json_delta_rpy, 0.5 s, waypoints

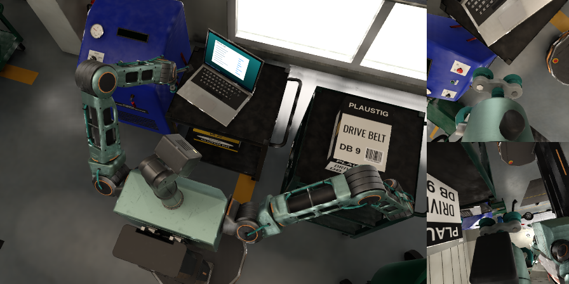R 333 -552 940, 1 66 -75, -100 2 0, 40. L 552 226 1028, 27 10 -96, -89 -35 -29, 40. Camera -128 -243 2262, 35 16 -92, 31 -95 -5

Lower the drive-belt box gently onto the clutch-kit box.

{"right": {"position": {"x": 27.9, "y": 10.9, "z": -24.2}, "rotation": {"roll": 13.1, "pitch": -14.5, "yaw": 5.6}}, "left": {"position": {"x": -10.8, "y": 94.5, "z": -11.1}, "rotation": {"roll": 1.9, "pitch": -8.4, "yaw": 3.2}}}
